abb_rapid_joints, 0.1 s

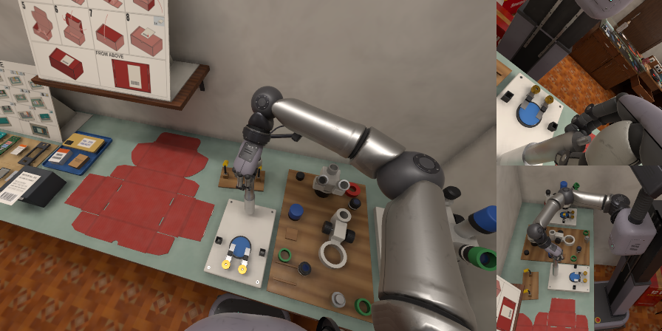R joints 88 24 94 87 -55 -94 -90, 406 26 221, 0 0 -100, -90 43 0, 18, tips 13 23 105, 20 52 106, 6 53 106, -9 36 47. Torso joints 818. Base. Camera 125 5 682, 59 5 -81, 8 -100 0
MoveAbsJ [87.9,24.3,94.0,86.6,-55.0,-93.9,-90.1], vmax, fine, tool0;
g_MoveTo 17.6;
Set_thumb [12.6,22.7,104.5];
Set_index [19.9,52.4,105.7];
Set_middle [5.8,53.3,105.8];
Set_ring [-9.1,35.8,46.7];
Set_torso [818.4];
Set_base [0.0,0.0,0.0];

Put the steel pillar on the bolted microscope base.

MoveAbsJ [87.1,24.4,93.7,86.6,-55.7,-93.4,-90.5], vmax, fine, tool0;
g_MoveTo 2.5;
Set_thumb [14.5,44.8,97.3];
Set_index [17.9,40.5,100.8];
Set_middle [4.2,42.4,100.3];
Set_ring [-9.1,35.8,46.6];
Set_base [0.1,0.0,0.0];
